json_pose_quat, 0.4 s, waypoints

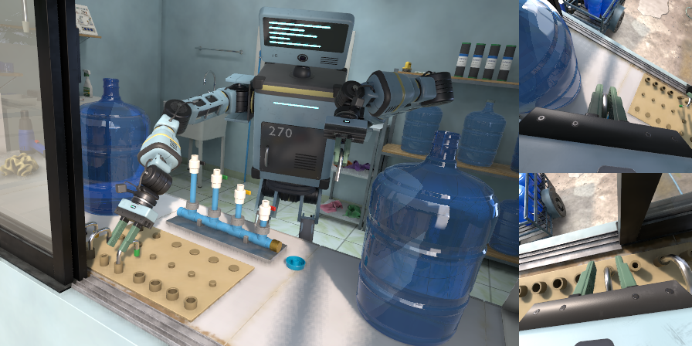R 731 -377 92, 63 -21 -74, -31 -95 0, 36. L 582 180 381, 67 0 -75, 1 -100 1, 11. Base. Camera 1543 143 608, -94 -17 -29, -21 97 10
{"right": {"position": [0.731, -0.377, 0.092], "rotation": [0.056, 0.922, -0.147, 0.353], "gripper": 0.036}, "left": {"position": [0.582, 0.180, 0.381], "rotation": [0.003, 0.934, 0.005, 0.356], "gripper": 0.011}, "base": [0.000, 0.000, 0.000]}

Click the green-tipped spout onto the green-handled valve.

{"right": {"position": [0.733, -0.377, 0.068], "rotation": [0.056, 0.922, -0.147, 0.355]}, "left": {"position": [0.581, 0.180, 0.381], "gripper": 0.000}}
